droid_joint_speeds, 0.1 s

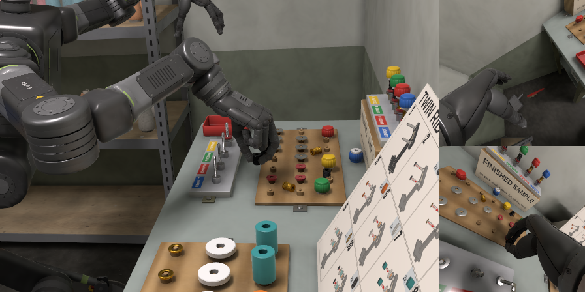R joints 87 67 -74 119 -129 82 -110, 518 -316 61, 3 -1 -100, 95 -32 4, 8, tips 15 37 124, 23 58 125, 6 60 125, -10 40 62, -21 39 56. L joints 96 61 -55 122 73 -98 55, 468 252 196, 0 0 -100, -100 0 0, 96, tips 15 12 123, 21 -106 124, 4 -106 125, -13 -107 122, -28 -104 102. Torso joints 177. Base. Camera 362 -1309 508, 8 92 -39, 99 -12 -7

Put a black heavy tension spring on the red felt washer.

[0.15, -0.56, 0.04, 0.21, 0.03, 0.58, 0.41, 1.00, 0.007, 0.012, 0.000, -0.004, -0.013, 0.001, 0.000, 0.000, 0.000, 0.000, -0.001, -0.010, 0.000, 0.000, 0.000, 0.00, 0.00, 0.00, 0.00, 0.00, 0.00, 0.00, 0.00, 0.000, 0.000, 0.000, 0.000, 0.000, 0.000, 0.000, 0.000, 0.000, 0.000, 0.000, 0.000, 0.000, 0.000, 0.000, 0.000, 0.000, 0.000, 0.00]
